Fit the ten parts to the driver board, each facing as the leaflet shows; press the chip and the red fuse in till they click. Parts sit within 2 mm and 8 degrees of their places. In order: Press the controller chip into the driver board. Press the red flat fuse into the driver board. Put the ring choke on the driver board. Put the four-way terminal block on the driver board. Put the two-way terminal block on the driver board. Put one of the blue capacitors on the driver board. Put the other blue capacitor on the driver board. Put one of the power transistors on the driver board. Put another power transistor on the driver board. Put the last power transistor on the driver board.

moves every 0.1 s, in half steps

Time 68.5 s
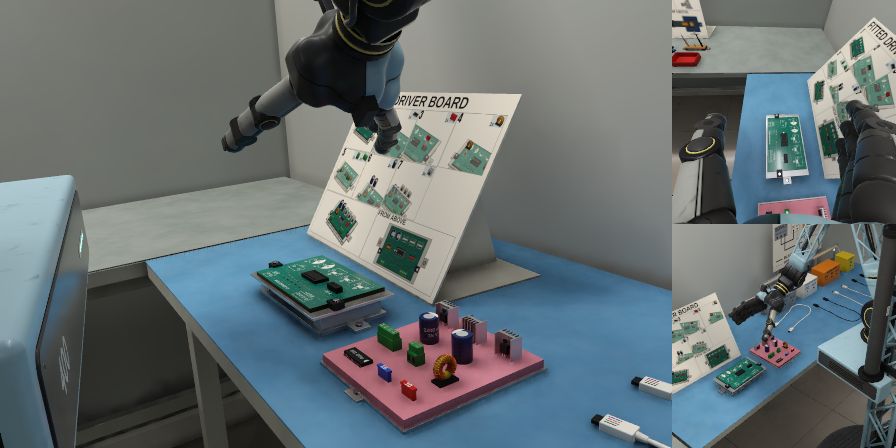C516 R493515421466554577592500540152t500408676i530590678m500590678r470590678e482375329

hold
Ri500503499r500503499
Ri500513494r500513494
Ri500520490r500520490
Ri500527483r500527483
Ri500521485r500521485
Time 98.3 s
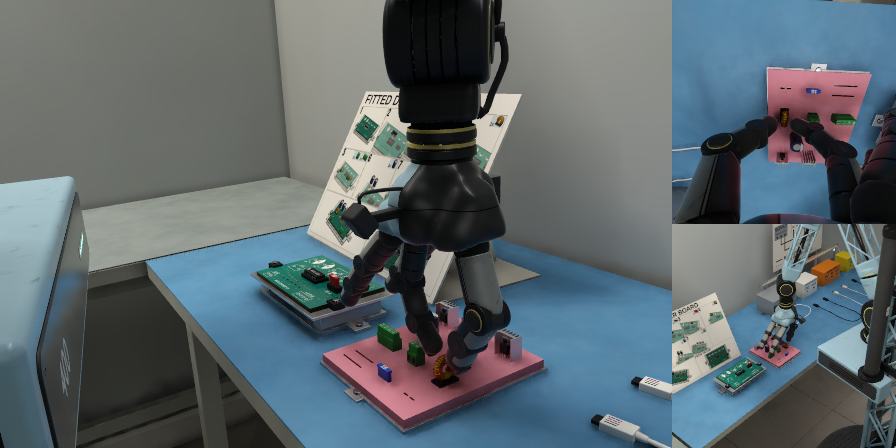C516 R523563374500600500451500587016t500479676i530625657m500518678r470625657e504387334

R500520500
R500514500
R500508500t500502500m500498500
Rt500506500m500495500
Rm500495500
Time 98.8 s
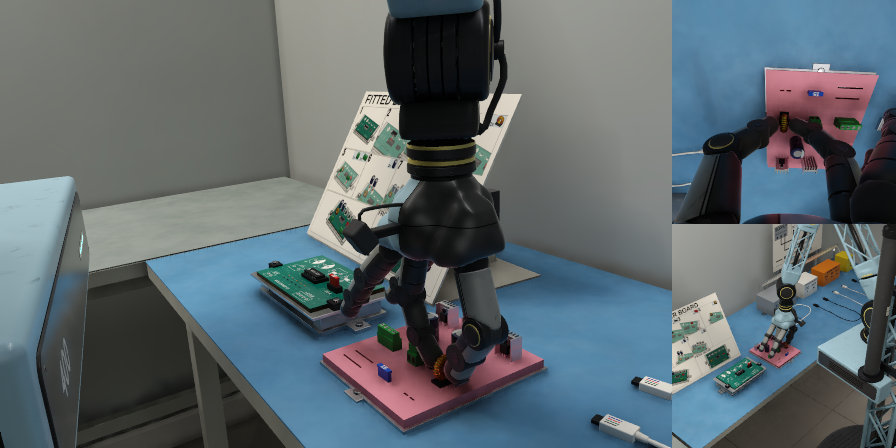C516 R523566374500600500451500587010t500482676i530625657m500516678r470625657e506389337

Rt500506500m500494500
Rt500506500m500494500
Rt500503499i500498502m500495498r500498502
R500498500i500495505m500495497r500493506
R500490500t500502498i500493506r500493506
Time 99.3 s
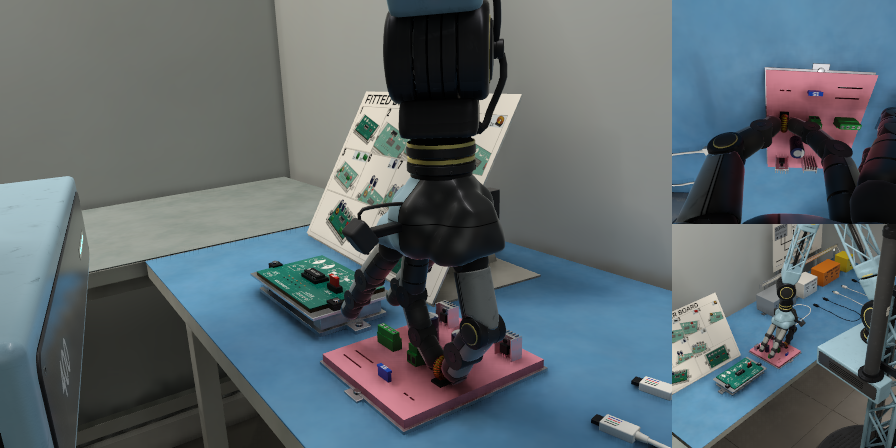C516 R523566374500600500451500587006t500484676i530622659m500514678r470621660e506389337

R500478500i500492506r500493506
R500456500i500496503r500494505
R498438501500504500500i500494504r500496503
R492436514500514500500r500499501
R484448529500526500500
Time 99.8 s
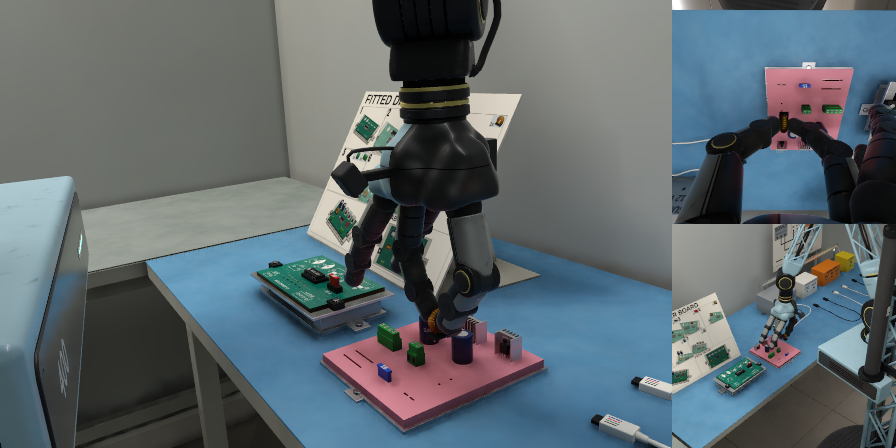C516 R522553376500600500457500590006t500484676i530612666m500514678r470615665e498382329

R472470554501542502500
R460486574501552502500i500498501r500501499
R455496585502554501500
R452500588502548501500
R451500586502546501500
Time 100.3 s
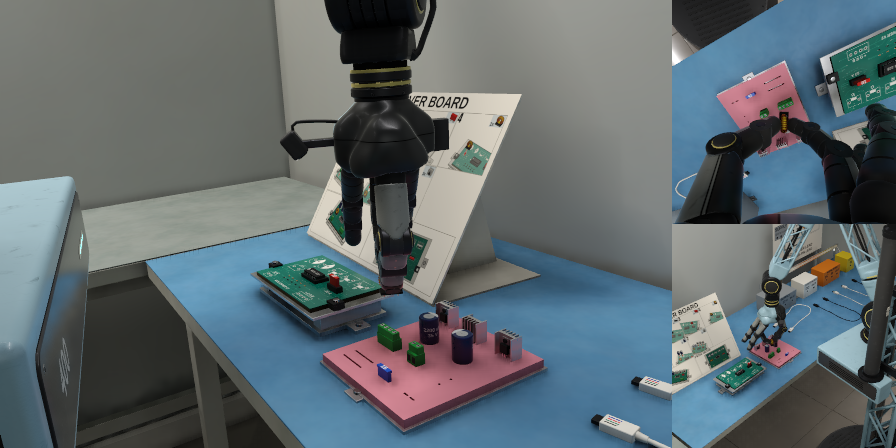C516 R511550396500600501500499600006t500484676i530610668m500514678r470613667e489381340

R453500584502544501500
R451500586502544501500
R452498588502544499500
R451498590502544499500e472512554
R449500592502544499500
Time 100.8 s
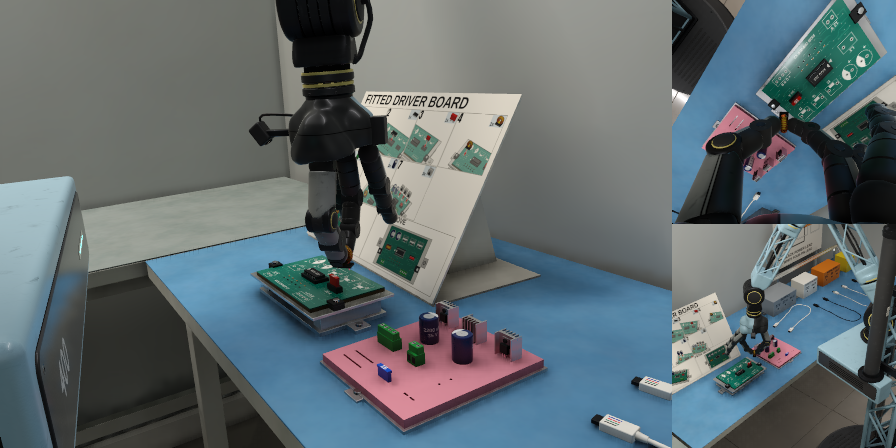C516 R499550419501600502540498592006t500484676i530610668m500514678r470613667e481383356

R449502592502548499500
R447500593502550499500
R447500591504552499500
R456508583504552499500
R461518572502552499500
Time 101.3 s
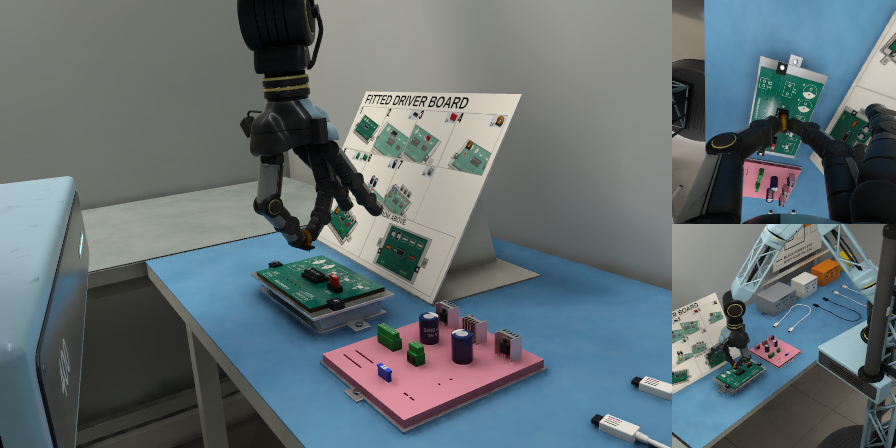C516 R486551442503600502577496563006t500484676i530610668m500514678r470613667e470388372

R471528552501540498500
R483532531502526499500
R492526512502514499500
R499518504
R500508500
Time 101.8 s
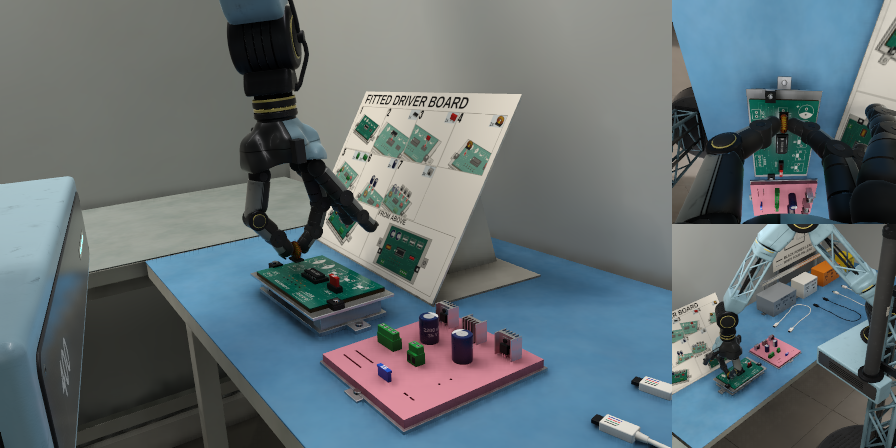C516 R482558448505600502587495549006t500484676i530610668m500514678r470613667e464394382

R501504498
hold
hold
hold
hold
hold
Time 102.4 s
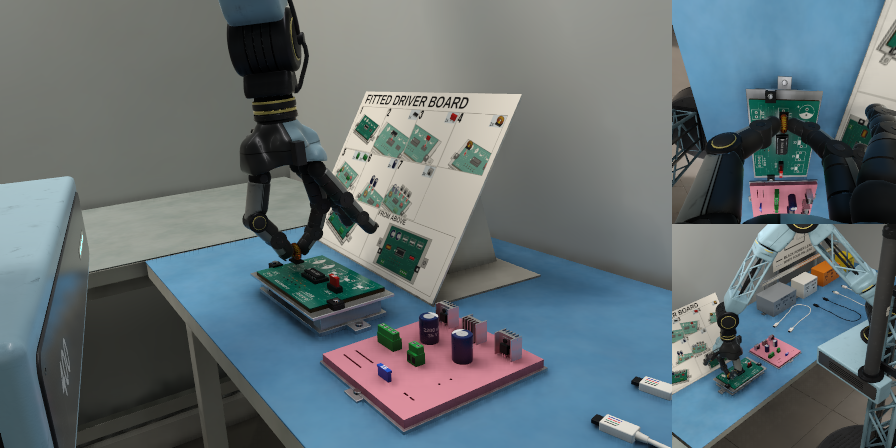C516 R482558448505600502587495549006t500484676i530610668m500514678r470613667e464394383

R502500501496500505500
R505502504491500516500
R507506506487500523500
R505506504491500516500
R501504502
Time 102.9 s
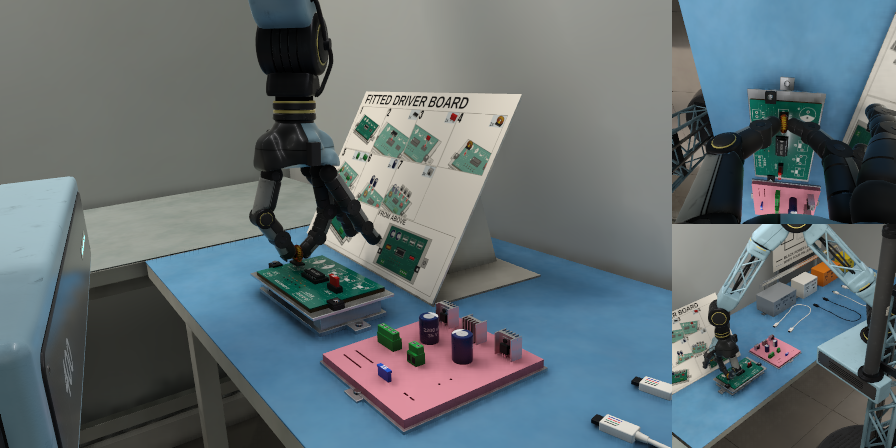C516 R483559449493600496587508549006t500484676i530610668m500514678r470613667e474398384

R498504499
hold
R501504498
R500502500
R500504500
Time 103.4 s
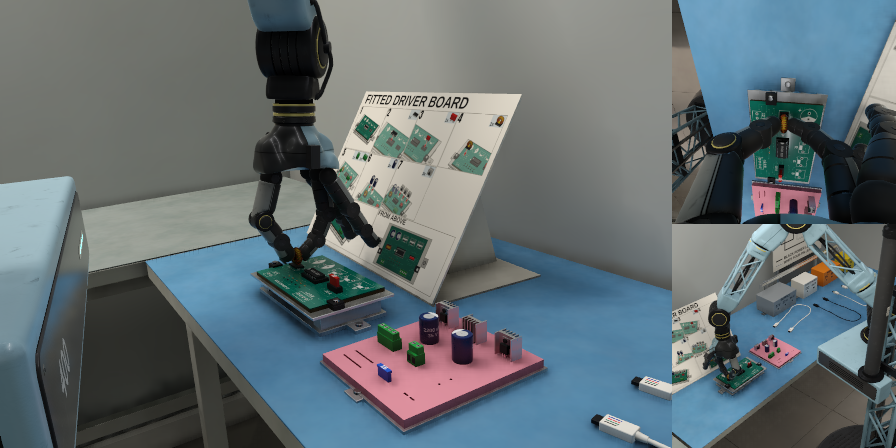C516 R483560449493600496587508549006t500484676i530610668m500514678r470613667e475398384

R500504500
hold
R500502500
hold
R500500500
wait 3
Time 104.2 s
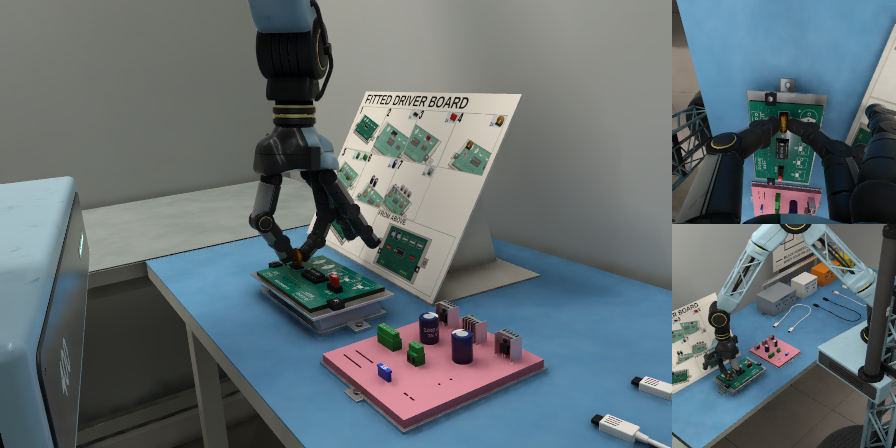C516 R483561449493600496587508549006t500484676i530610668m500513678r470613667e475399384

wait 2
Rt500502499m500497499r500503498
Rt500501500m500499500r500501499
Rt500499500m500501500r500499500
Rr500499501
Rt500499500m500501500r500498502
